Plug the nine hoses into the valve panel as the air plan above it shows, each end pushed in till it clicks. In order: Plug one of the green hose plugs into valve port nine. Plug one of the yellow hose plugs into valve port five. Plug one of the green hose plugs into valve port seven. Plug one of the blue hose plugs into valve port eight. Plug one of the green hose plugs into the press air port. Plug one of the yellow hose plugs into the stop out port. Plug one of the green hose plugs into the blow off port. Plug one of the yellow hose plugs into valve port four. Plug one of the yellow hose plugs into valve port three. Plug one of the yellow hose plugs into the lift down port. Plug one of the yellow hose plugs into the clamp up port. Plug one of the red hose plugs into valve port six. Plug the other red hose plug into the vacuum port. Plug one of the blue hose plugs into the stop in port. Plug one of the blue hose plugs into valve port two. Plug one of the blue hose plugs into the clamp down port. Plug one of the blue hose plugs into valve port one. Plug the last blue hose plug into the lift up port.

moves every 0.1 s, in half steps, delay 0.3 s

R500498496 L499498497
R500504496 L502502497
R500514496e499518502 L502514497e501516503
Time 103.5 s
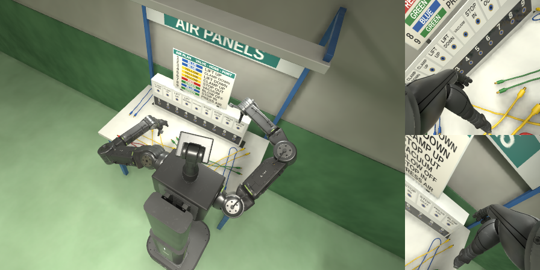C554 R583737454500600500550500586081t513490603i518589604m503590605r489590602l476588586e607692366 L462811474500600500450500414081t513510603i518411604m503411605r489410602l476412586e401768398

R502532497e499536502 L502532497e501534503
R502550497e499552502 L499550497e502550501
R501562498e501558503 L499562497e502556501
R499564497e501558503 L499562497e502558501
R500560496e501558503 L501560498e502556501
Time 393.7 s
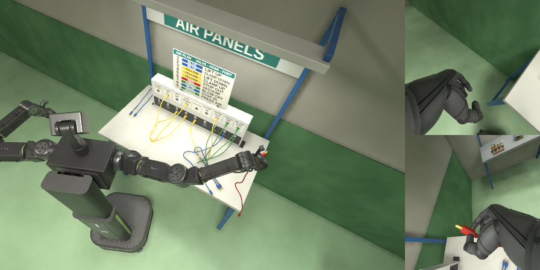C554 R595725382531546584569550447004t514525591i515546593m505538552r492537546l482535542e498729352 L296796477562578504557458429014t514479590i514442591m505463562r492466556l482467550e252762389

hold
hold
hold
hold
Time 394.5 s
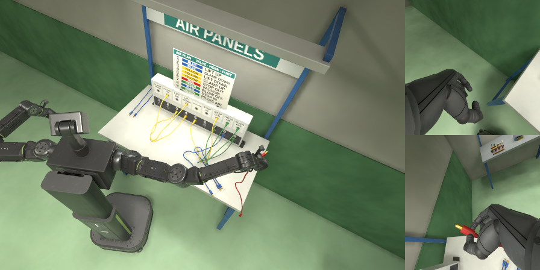C554 R595725382531546584569550447004t514525591i515546593m505538552r492537546l482535542e498729352 L296796477562578504557458429014t514479590i514442591m505463562r492466556l482467550e252762389

hold
hold
hold
hold
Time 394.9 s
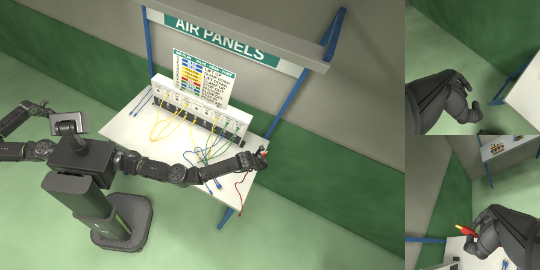C554 R595725382531546584569550447004t514525591i515546593m505538552r492537546l482535542e498729352 L296796477562578504557458429014t514479590i514442591m505463562r492466556l482467550e252762389

hold
hold
hold
hold
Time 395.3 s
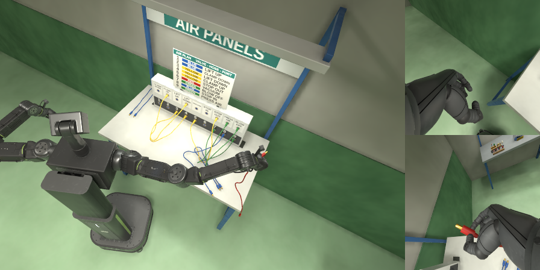C554 R595725382531546584569550447004t514525591i515546593m505538552r492537546l482535542e498729352 L296796477562578504557458429014t514479590i514442591m505463562r492466556l482467550e252762389

hold
R497498496
R497496494
R497496489501500498500
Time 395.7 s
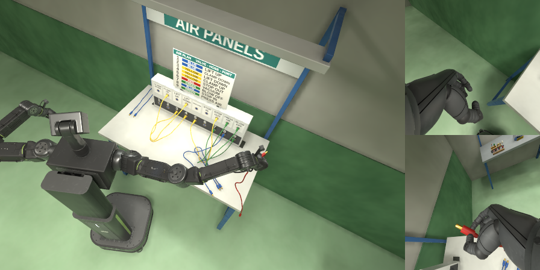C554 R595725382531546584569550447004t514525591i515546593m505538552r492537546l482535542e498729352 L296796477562578504557458429014t514479590i514442591m505463562r492466556l482467550e252762389

R497494485
R496494479502502497500
R496492475504502497500
R493490471505502496500
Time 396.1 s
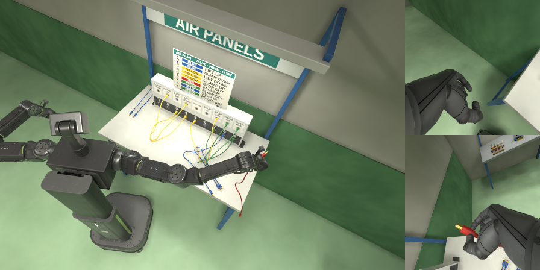C554 R595725380531545584569550448004t514525591i515546593m505538552r492537546l482535542e498729352 L296796477562578504557458429014t514479590i514442591m505463562r492466556l482467550e252762389

R493486468505502496500
R489482466504502493500
R486476467505502491500
R483468465509502489500
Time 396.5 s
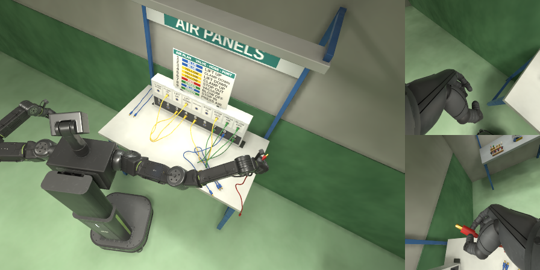C554 R595724376532543584570550448004t514525591i515546593m505538552r492537546l482535542e497730350 L296796477562578504557458429014t514479590i514442591m505463562r492466556l482467550e252762389

R480462466510502487500
R476456466512502486500
R472450468513502485500e471502461
R468444468517502482500t502514493i503485489
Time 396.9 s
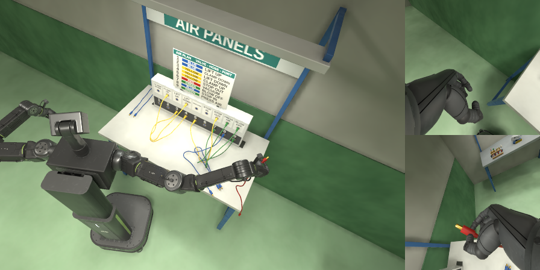C554 R593719371536538585572548449004t514525591i515546593m505538552r492537546l482535542e495730345 L296796477562578504557458429014t514479590i514442591m505463562r492466556l482467550e252762389

R467438470518502480500t502516492i504483487
R462432474519502479500t503518490i505481485
R459428479519500479500t503520488i505480483
R454426488521498480500t503522487i505478481
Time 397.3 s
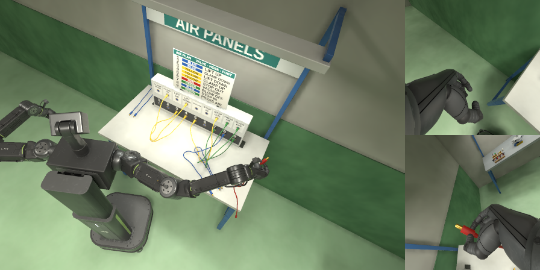C554 R589711365540527587575545452004t514525591i516546593m505538552r492537546l482535542e491731339 L296796477562578504557458429014t514479590i514442591m505463562r492466556l482467550e252763389

R449424497522494480500t504523486i506477480
R442426506524490481500
R435428514524486481500e491522479
R429432520523482483500
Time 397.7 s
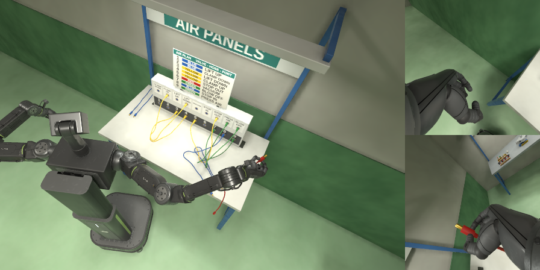C554 R582698362543512590580541456004t514525591i515546593m505538553r492537546l482535542e486732333 L296796477562578504557458429014t514479590i514442591m505463562r492466556l482467550e252763389

R425436527522480485500
R421442534521476487500
R417448538518472489500
R413456545517468491500
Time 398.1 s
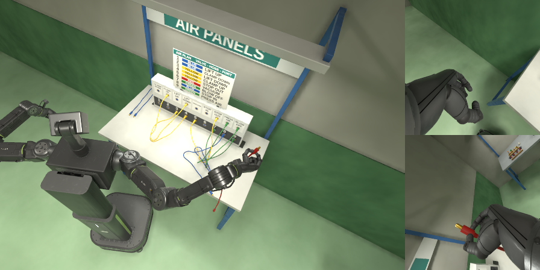C554 R571685364536495593587537468004t515526591i515546593m505538553r492537546l482535542e484735329 L296796477562578504557458429014t514479590i514442591m505463562r492466556l482467550e252762389

R409462548515464494500
R405470555514460496500
R401474557511456497500e506518501
R398482564507452499500e509516505
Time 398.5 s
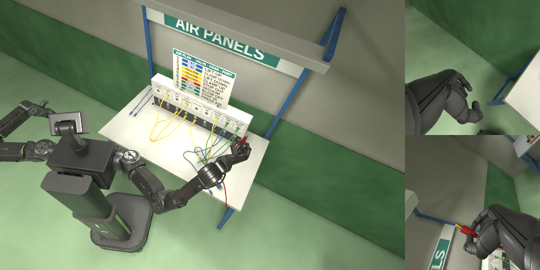C554 R556676371521483596593534486004t515526591i515546593m505538553r492537546l482535542e483738327 L296796477562578504557458429014t514479590i514442591m505463562r492466556l482467550e252762389

R393488568504450500500e509514505
R390492574503448502500e510512506
R389496575502448501500e516512512
R388498577502448501500e522512517
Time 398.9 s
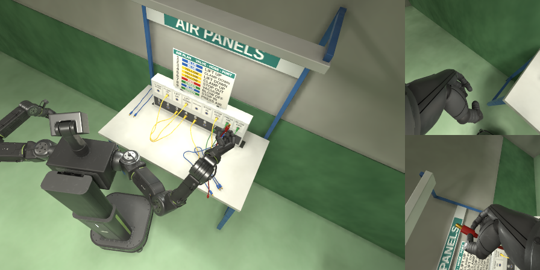C554 R538672380497477597594533511004t515526591i515546593m505538553r492537546l482535542e484742326 L296796477562578504557458429014t514479590i514442591m505463562r492466556l482467550e252763389

R388500577500448500500e525510521
R389500580499450502500
R389500580497454501500
R388500581497456501500
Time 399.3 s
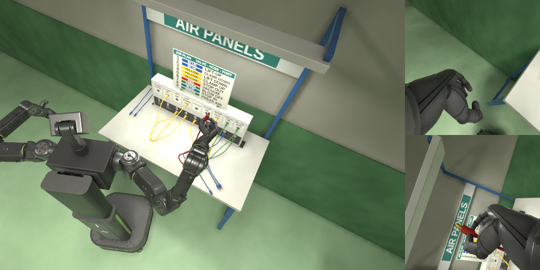C554 R518671392469475592586533538004t515526591i515546593m505538553r492537546l482535542e486744328 L296796477562578504557458429014t514479590i514442591m505463562r492466556l482467550e252763389

R389500582496460500500
R389502584496462500500e535490545
R390502585496466500500e532484545
R390504585497468498500e526474544
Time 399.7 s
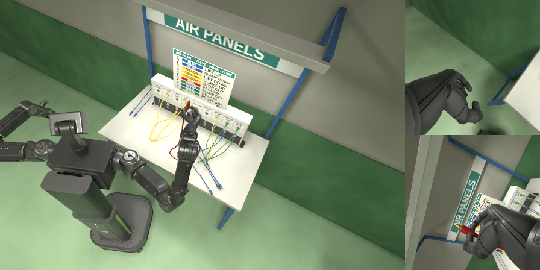C554 R499671405447476581574534558004t515526591i515546593m505538553r492537546l482535542e490744331 L296796477562578504557458429014t514479590i514442591m505463562r492466556l482467550e252762389

R392504586497470498500e517464539
R392504586495472497500
R391504588495476497500
R393506589493478496500
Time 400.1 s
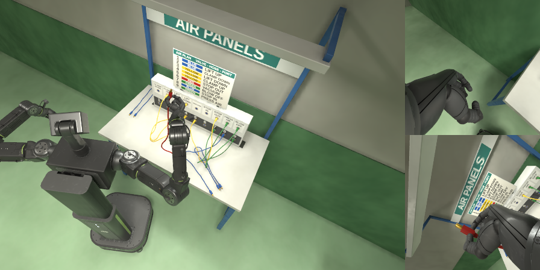C554 R479671419432478570562535570004t515526591i515546593m505538553r492537546l482535542e494741338 L296796477562578504557458429014t514479590i514442591m505463562r492466556l482467550e252762389

R393506589493482496500
R398506587493484496500
R400506584495484497500
R408508579496486495500
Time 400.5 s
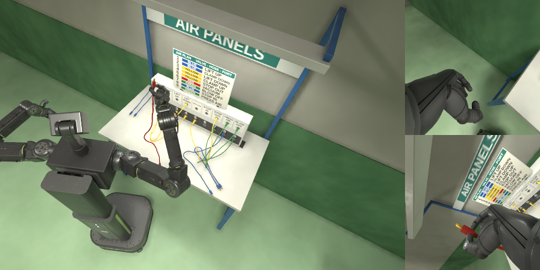C554 R460672434423482561553537577004t515526591i515546593m505538553r492537546l482535542e495732344 L296796477562578504557458429014t514479590i514442591m505463562r492466556l482467550e252763389

R415506574496488495500
R422506569496488495500e482438552
R428504563497490498500e487448559
R436504556497490498500e492458560
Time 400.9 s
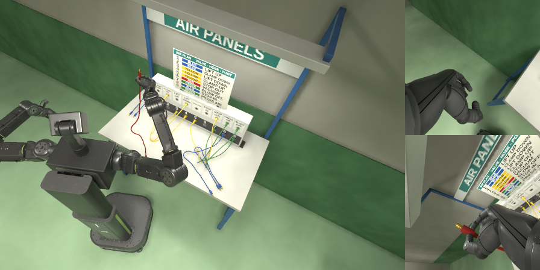C554 R443673448418487555547538579004t515526591i515546593m505538553r492537546l482535542e492719350 L296796477562578504557458429014t514479590i514442591m505463562r492466556l482467550e252763389

R445504549497492498500t502523485e488464553
R451502542497492498500e489470549
R457502536498494499500e491476545
R465502529498494499500
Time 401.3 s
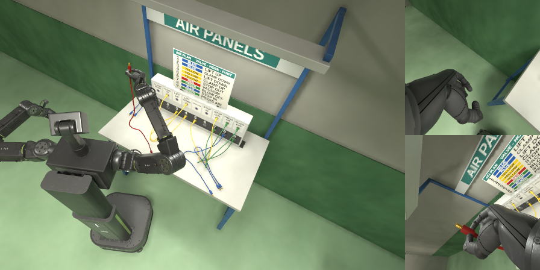C554 R430674458415490551544539581004t515526591i515546593m505538553r492537546l482535542e488709359 L296796477562578504557458429014t514479590i514442591m505463562r492466556l482467550e252762389

R473502524
R481500517
R487500511500498500500e496492519
R493498505
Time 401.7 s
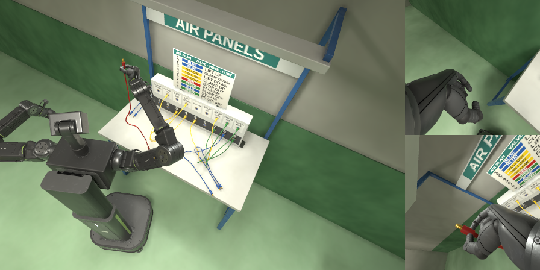C554 R423674464413492548541540582004t514526591i515546593m505538553r492537546l482535542e486705367 L296796477562578504557458429014t514479590i514442591m505463562r492466556l482467550e252763389

hold
hold
hold
R502500497
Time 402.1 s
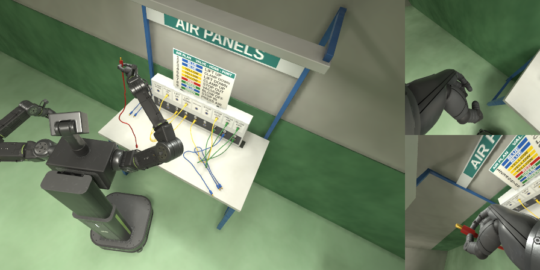C554 R420674467412492547540540582004t514526591i515546593m505538553r492537546l482535542e485703370 L296796477562578504557458429014t514479590i514442591m505463562r492466556l482467550e252763389

hold
hold
hold
hold
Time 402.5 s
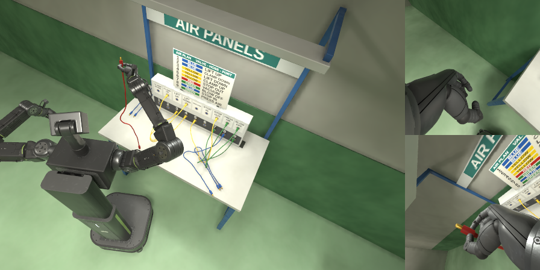C554 R420674467412492547540540582004t514526591i515546593m505538553r492537546l482535542e485703370 L296796477562578504557458429014t514479590i514442591m505463562r492466556l482467550e252763389

hold
hold
hold
hold
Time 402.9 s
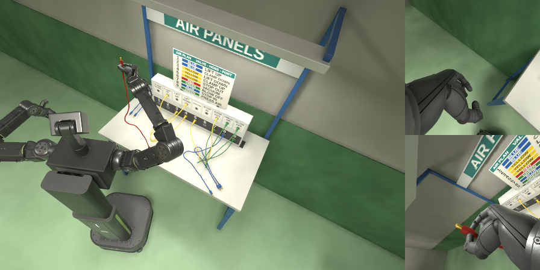C554 R420675467412492547540540582004t514526591i515546593m505538553r492537546l482535542e485703370 L296796477562578504557458429014t514479590i514442591m505463562r492466556l482467550e252763389

hold
hold
hold
hold
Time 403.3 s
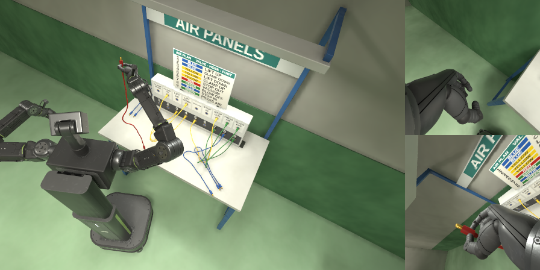C554 R420675467412492547540540582004t514526591i515546593m505538553r492537546l482535542e485703370 L296796477562578504557458429014t514479590i514442591m505463562r492466556l482467550e252763389

hold
hold
hold
hold
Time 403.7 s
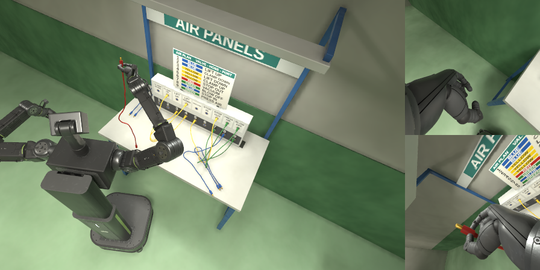C554 R420675467412492547540540582004t514526591i515546593m505538553r492537546l482535542e485703370 L296796477562578504557458429014t514479590i514442591m505463562r492466556l482467550e252763389

hold
hold
hold
hold
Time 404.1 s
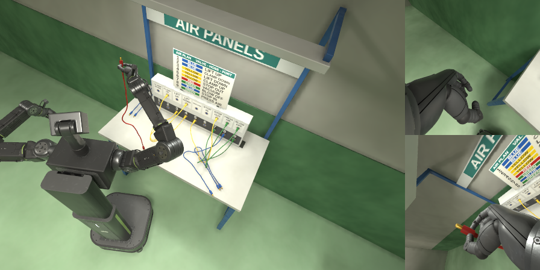C554 R420675467412492547540540582004t514526591i515546593m505538553r492537546l482535542e485703370 L296796477562578504557458429014t514479590i514442591m505463562r492466556l482467550e252763389

hold
hold
hold
hold
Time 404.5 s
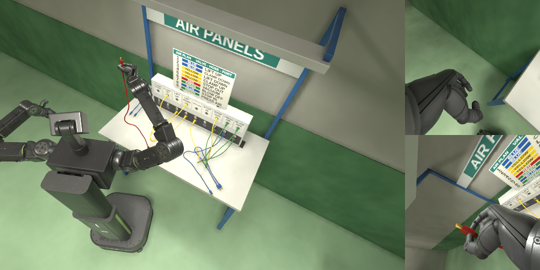C554 R420675467412492547540540582004t514526591i515546593m505538553r492537546l482535542e485703370 L296796477562578504557458429014t514479590i514442591m505463562r492466556l482467550e252763389

hold
hold
hold
hold
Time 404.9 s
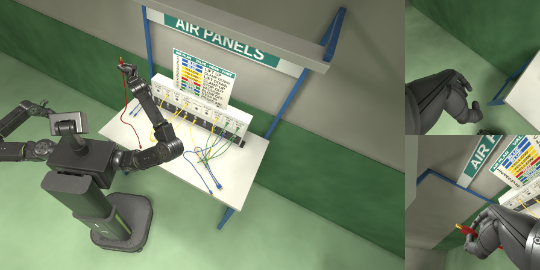C554 R420675467412492547540540582004t514526591i515546593m505538553r492537546l482535542e485703370 L296796477562578504557458429014t514479590i514442591m505463562r492466556l482467550e252763389

hold
hold
hold
hold
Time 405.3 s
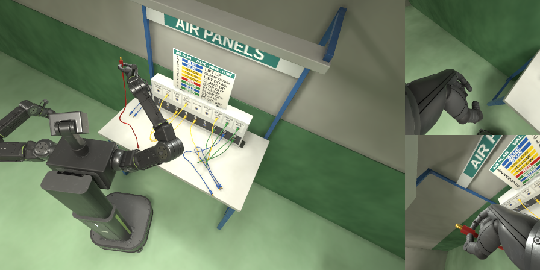C554 R420675467412492547540540582004t514526591i515546593m505538553r492537546l482535542e485703370 L296796477562578504557458429014t514479590i514442591m505463562r492466556l482467550e252763389

hold
hold
hold
hold
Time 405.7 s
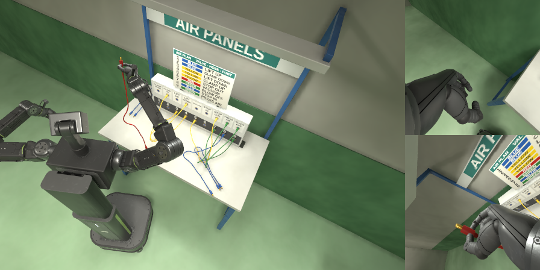C554 R420675467412492547540540582004t514526591i515546593m505538553r492537546l482535542e485703370 L296796477562578504557458429014t514479590i514442591m505463562r492466556l482467550e252763389

hold
hold
hold
hold
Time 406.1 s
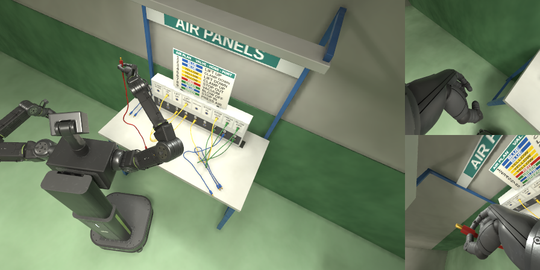C554 R420675467412492547540540582004t514526591i515546593m505538553r492537546l482535542e485703370 L296796477562578504557458429014t514479590i514442591m505463562r492466556l482467550e252763389

hold
hold
hold
hold
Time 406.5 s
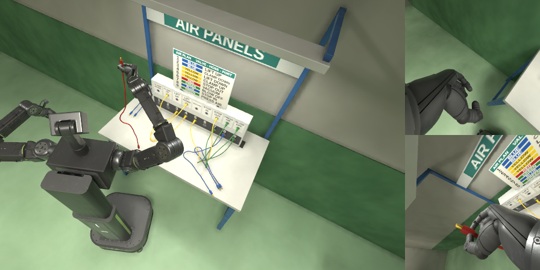C554 R420675467412492547540540582004t514526591i515546593m505538553r492537546l482535542e485703370 L296796477562578504557458429014t514479590i514442591m505463562r492466556l482467550e252763389

hold
hold
hold
hold
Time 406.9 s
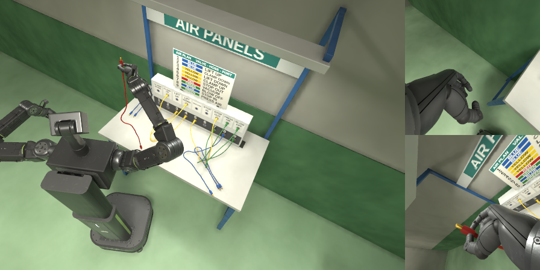C554 R420675467412492547540540582004t514526591i515546593m505538553r492537546l482535542e485703370 L296796477562578504557458429014t514479590i514442591m505463562r492466556l482467550e252763389

hold
hold
hold
hold
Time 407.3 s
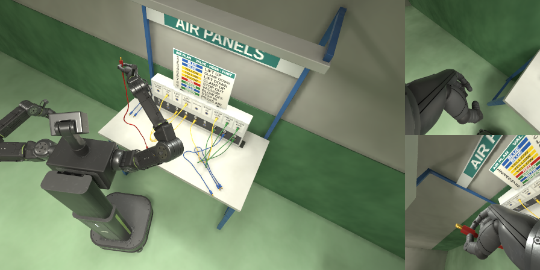C554 R420675467412492547540540582004t514526591i515546593m505538553r492537546l482535542e485703370 L296796477562578504557458429014t514479590i514442591m505463562r492466556l482467550e252763389

hold
hold
hold
hold
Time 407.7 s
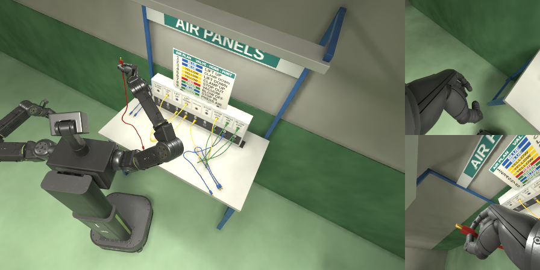C554 R420675467412492547540540582004t514526591i515546593m505538553r492537546l482535542e485703370 L296796477562578504557458429014t514479590i514442591m505463562r492466556l482467550e252763389

hold
hold
hold
hold
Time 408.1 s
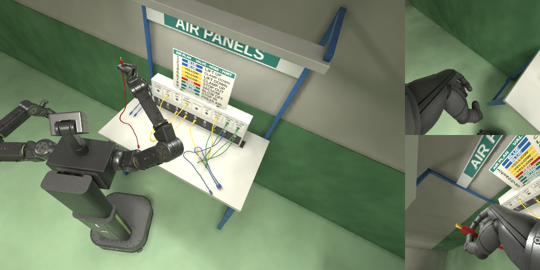C554 R420675467412492547540540582004t514526591i515546593m505538553r492537546l482535542e485703370 L296796477562578504557458429014t514479590i514442591m505463562r492466556l482467550e252763389

hold
hold
hold
hold
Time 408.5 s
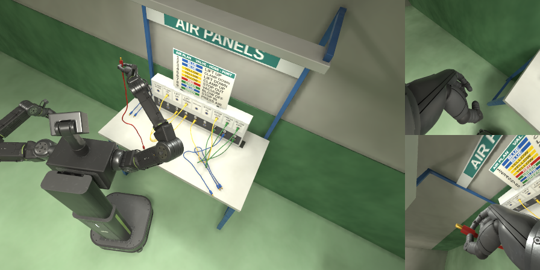C554 R420675467412492547540540582004t514526591i515546593m505538553r492537546l482535542e485703370 L296796477562578504557458429014t514479590i514442591m505463562r492466556l482467550e252763389

hold
hold
hold
hold
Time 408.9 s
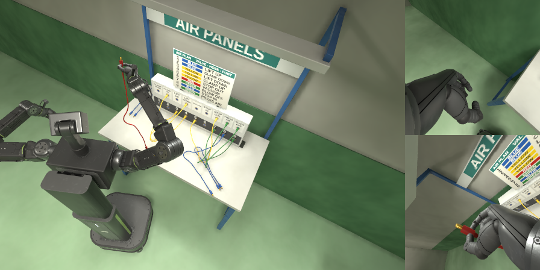C554 R420675467412492547540540582004t514526591i515546593m505538553r492537546l482535542e485703370 L296796477562578504557458429014t514479590i514442591m505463562r492466556l482467550e252763389

hold
hold
hold
hold
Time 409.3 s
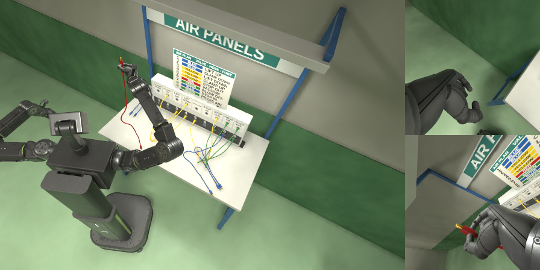C554 R420675467412492547540540582004t514526591i515546593m505538553r492537546l482535542e485703370 L296796477562578504557458429014t514479590i514442591m505463562r492466556l482467550e252763389

hold
hold
hold
hold
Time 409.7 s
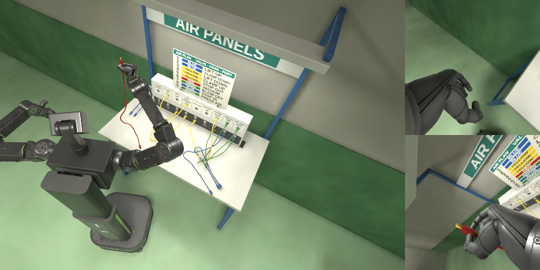C554 R420675467412492547540540582004t514526591i515546593m505538553r492537546l482535542e485703370 L296796477562578504557458429014t514479590i514442591m505463562r492466556l482467550e252763389

hold
hold
hold
hold
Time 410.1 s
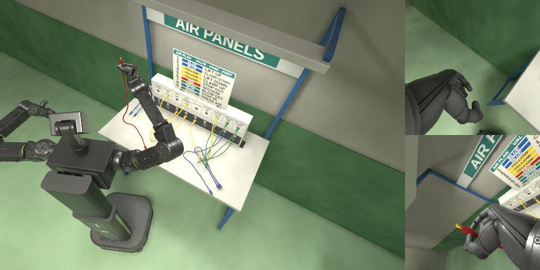C554 R420675467412492547540540582004t514526591i515546593m505538553r492537546l482535542e485703370 L296796477562578504557458429014t514479590i514442591m505463562r492466556l482467550e252763389

hold
hold
hold
hold
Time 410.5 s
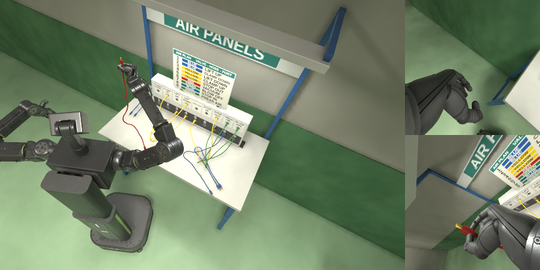C554 R420675467412492547540540582004t514526591i515546593m505538553r492537546l482535542e485703370 L296796477562578504557458429014t514479590i514442591m505463562r492466556l482467550e252763389

hold
hold
hold
hold
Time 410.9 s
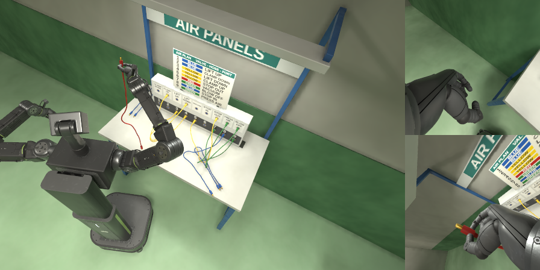C554 R420675467412492547540540582004t514526591i515546593m505538553r492537546l482535542e485703370 L296796477562578504557458429014t514479590i514442591m505463562r492466556l482467550e252763389

hold
hold
hold
hold
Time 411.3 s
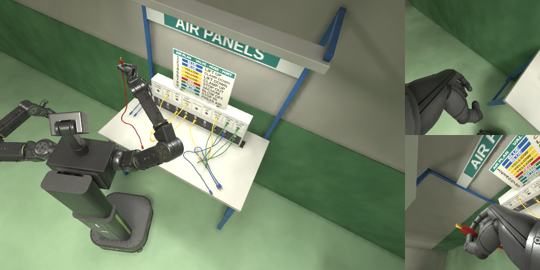C554 R420675467412492547540540582004t514526591i515546593m505538553r492537546l482535542e485703370 L296796477562578504557458429014t514479590i514442591m505463562r492466556l482467550e252763389

hold
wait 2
R511508492498502495500
R523522488496504491500
R543544481494506483500
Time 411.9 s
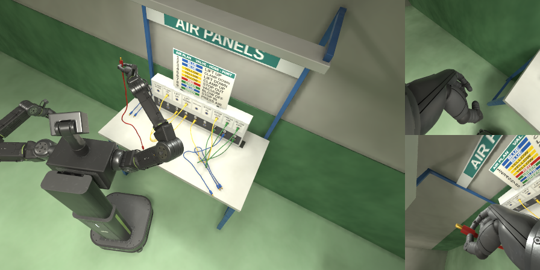C554 R420675467412492547540540582004t514526591i515546593m505538553r492537546l482535542e485703370 L296796477562578504557458429014t514479590i514442591m505463562r492466556l482467550e252763389

R560562474492510477500
R577576470488512473500
R582582468485514469500
R583586466482516467500
